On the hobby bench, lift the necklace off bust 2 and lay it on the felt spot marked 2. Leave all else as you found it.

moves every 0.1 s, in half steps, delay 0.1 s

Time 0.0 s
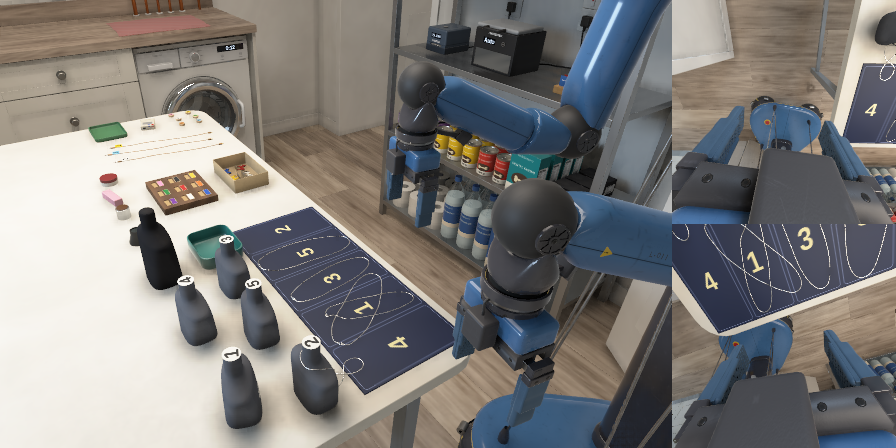C533 R537621446500600500461500592094e611588463 L549622348500600500460500592094e626578360

hold
B501498505
B505493519
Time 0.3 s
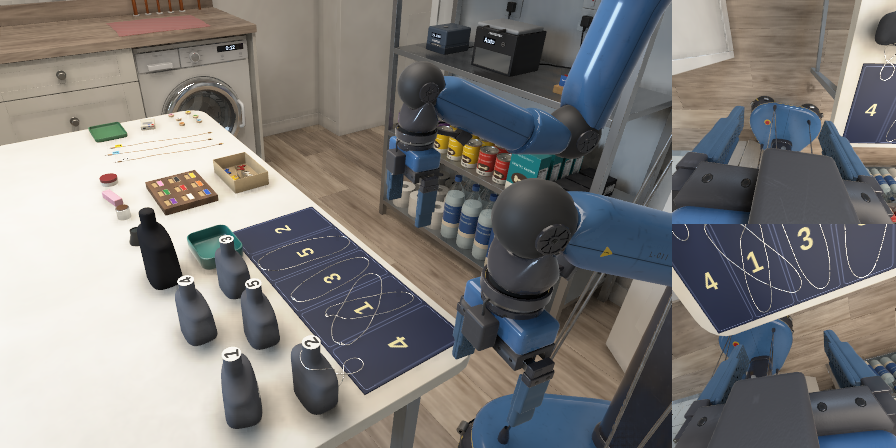C533 R537621446500600500461500592094e611588463 L549622347500600500460500592094e626578360

B509486536
B513480550
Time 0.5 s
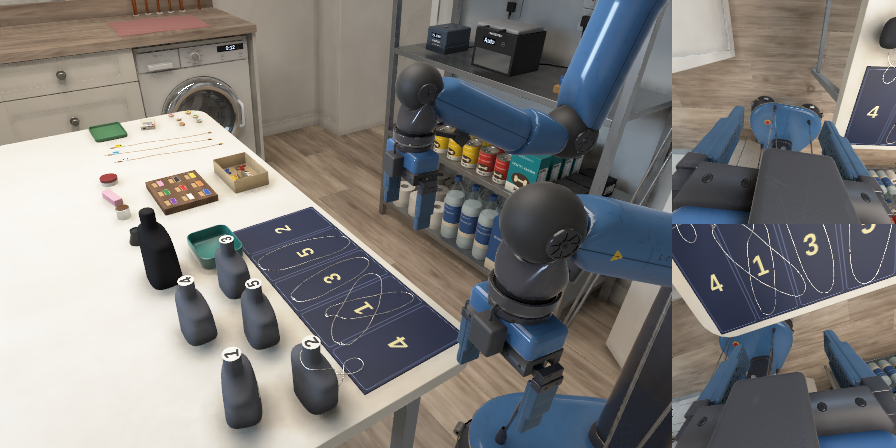C533 R534621442499600500457500590094e609588462 L551621344500600500457500590094e626578360

L495502502 B516477559
B517476561
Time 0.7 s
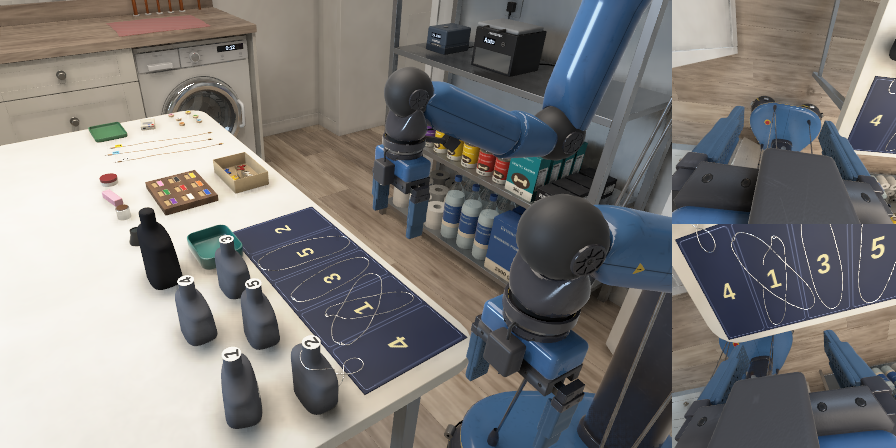C533 R529621434499600500450500586094e602588461 L553621338500600500449500586094e627578360

B515478557
B512482548
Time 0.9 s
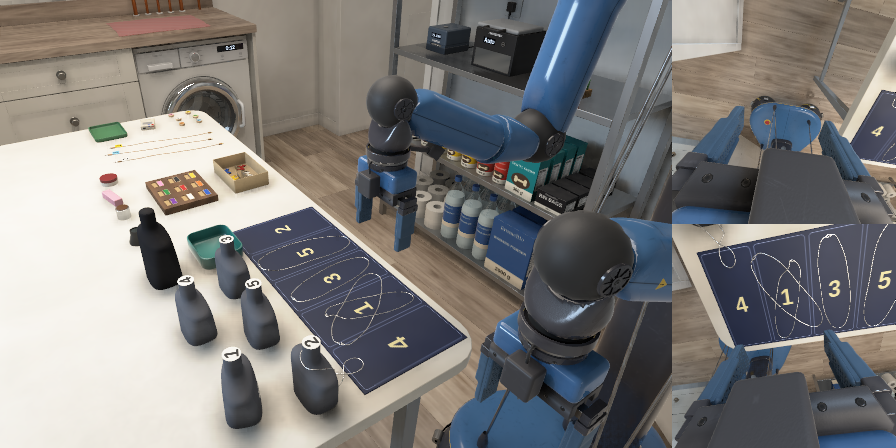C533 R522621425500600500442500581094e593588458 L555622332500600500442500581094e628578360

B508488533
B503494515
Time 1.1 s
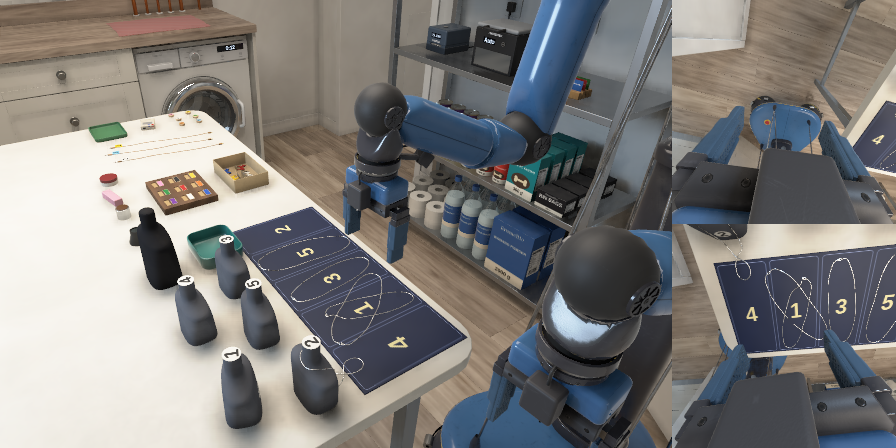C533 R518621418500600500437500577094e586588455 L557622327500600500436500577094e629578360

hold
hold
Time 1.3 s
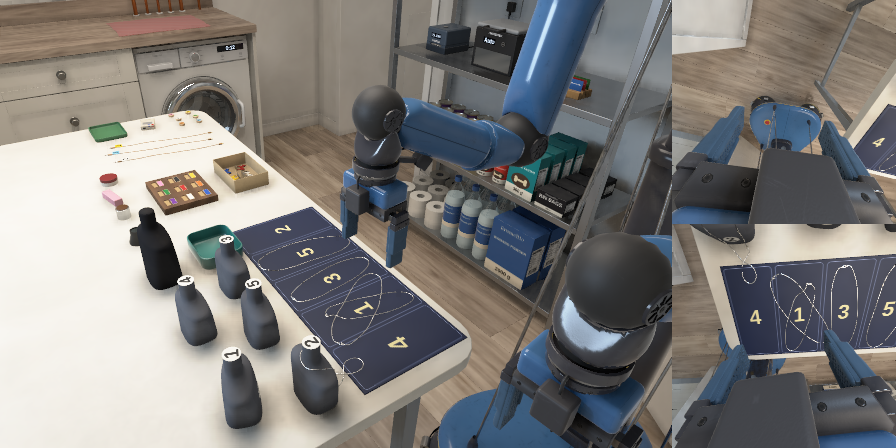C533 R518621416500600500435500576094e584588454 L558622326500600500435500576094e629578360

hold
hold
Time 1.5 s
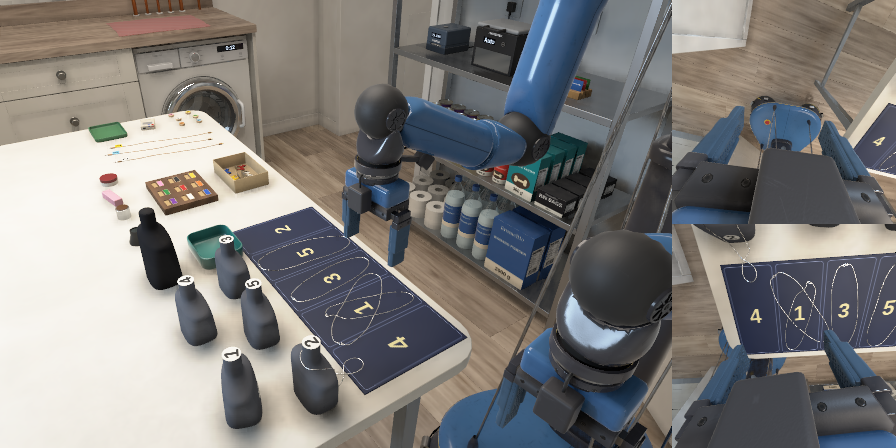C533 R519621417500600500435500576094e584588454 L559621326500600500435500576094e629578360

hold
hold
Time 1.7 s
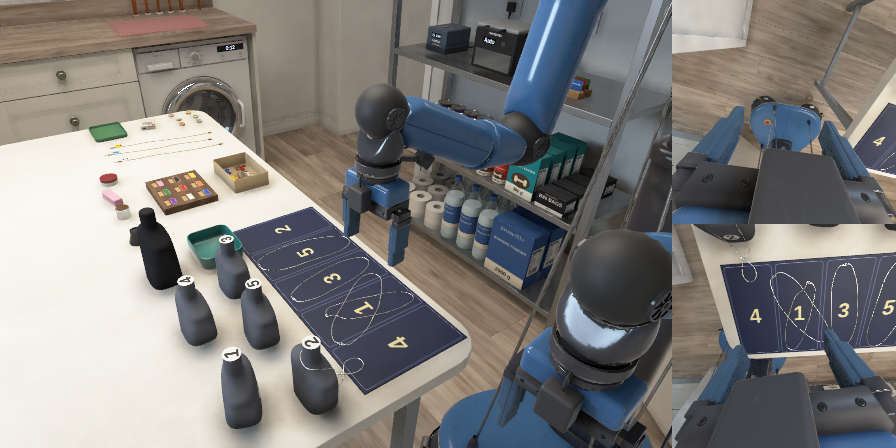C533 R518621417500600500436500576094e584588454 L559621326500600500435500576094e629578360

hold
hold
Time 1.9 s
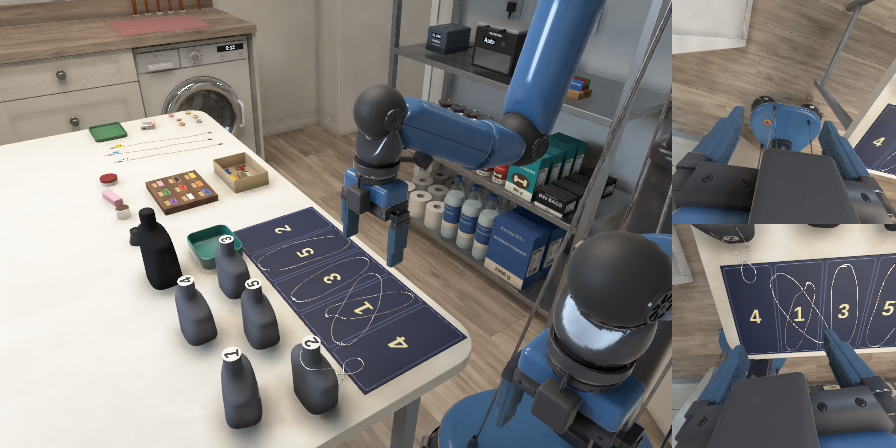C533 R518621417500600500436500576094e584588454 L558622326500600500435500576094e629578360

R501510493500500500495
R499524480500502500484
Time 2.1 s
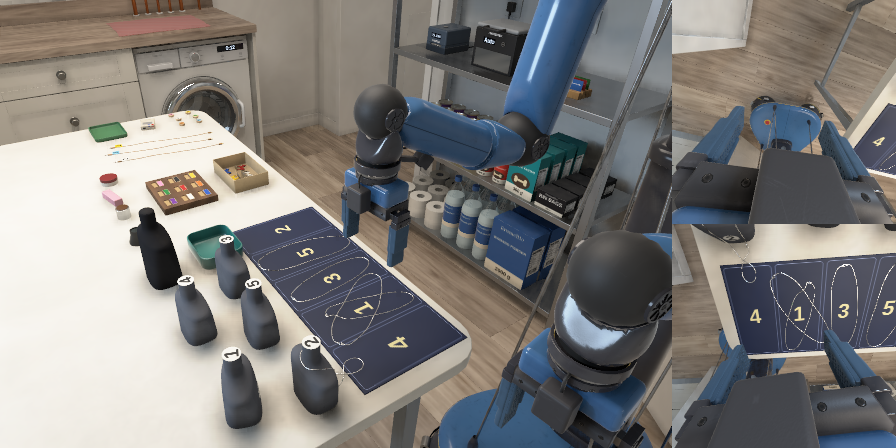C533 R518621417500600500436500576094e584588454 L559622326500600500435500576094e629578360

R497540465500504500500
R496556452500506500477
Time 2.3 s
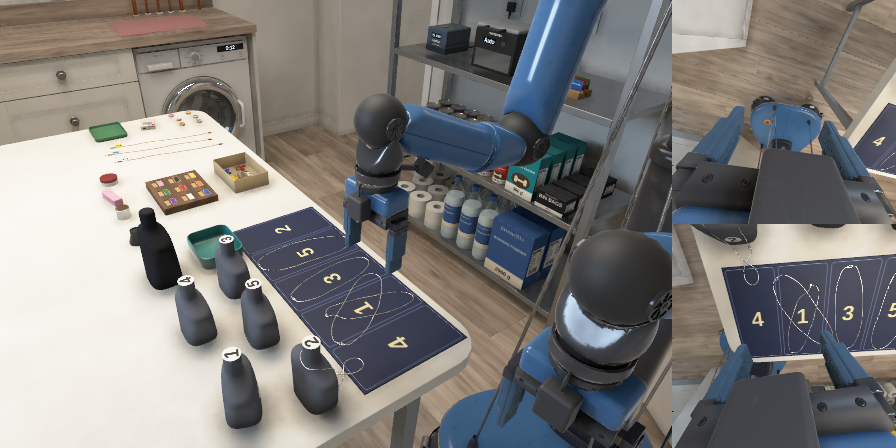C533 R518625414500600500436500577079e584588454 L559621326500600500435500576094e629578360

R494568442500506500500
R494574439500506500484
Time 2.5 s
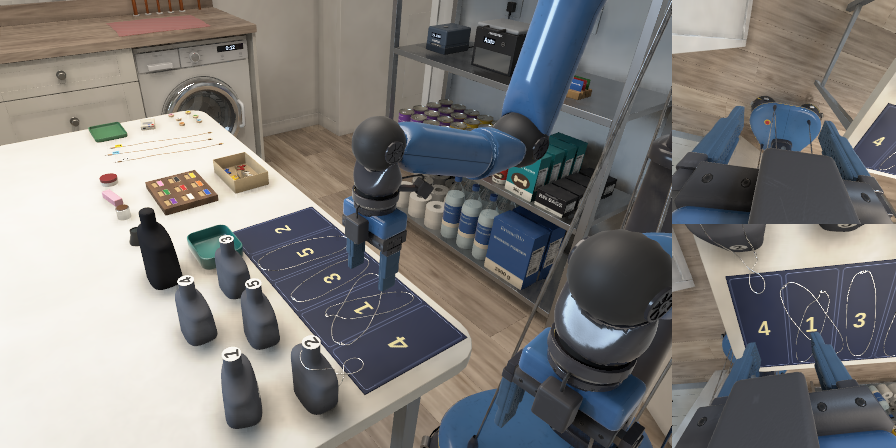C533 R517632408500600500438500579063e583587452 L559622326500600500435500576094e629578360

R492576441499508501500
R490576444497508500500
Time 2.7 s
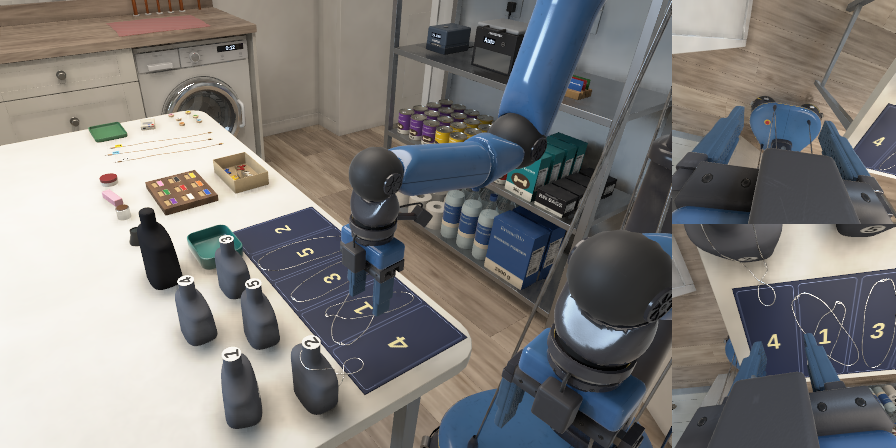C533 R517640401500600501440499580048e581587449 L559622326500600500435500576094e629578360

R486570454
R483564465
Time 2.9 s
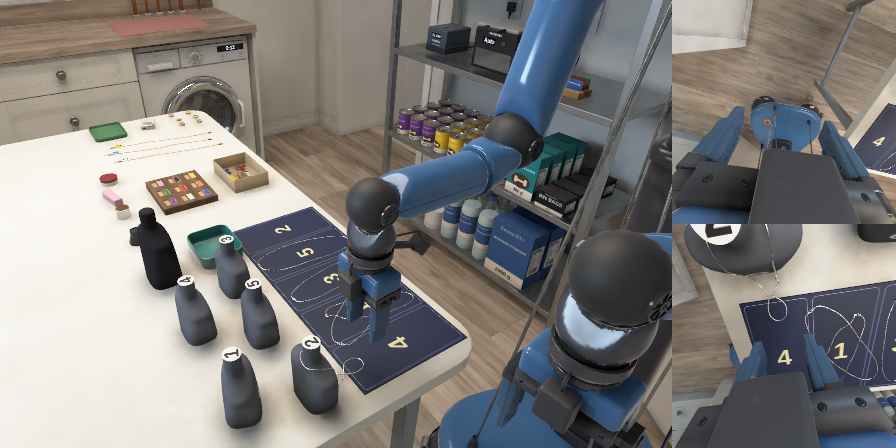C533 R515649395501600500442500582048e578586446 L559621326500600500435500576094e629578360

R484550476
R487534488
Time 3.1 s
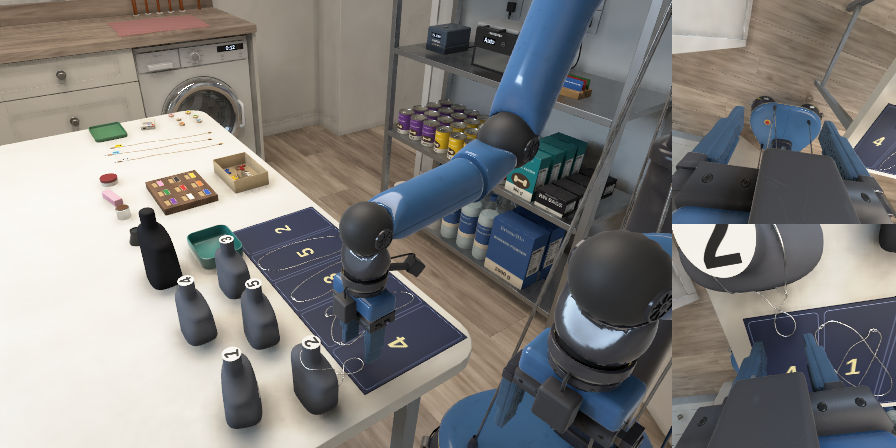C533 R513656392501600500442500582048e575584443 L559622326500600500435500576094e629578360

R493516496
hold
